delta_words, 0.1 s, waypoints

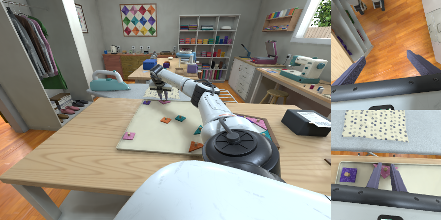R -10 374 820, 12 81 57, 98 0 -20, 26. L -459 55 -101, 0 100 0, -37 0 -93, 128. Base. Head -68 30. Camera 418, 0 50 87, 100 0 0

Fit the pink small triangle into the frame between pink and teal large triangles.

R right 2 down 12 away 2 tipaway 0 close 19 L right 0 B500500500 E502499
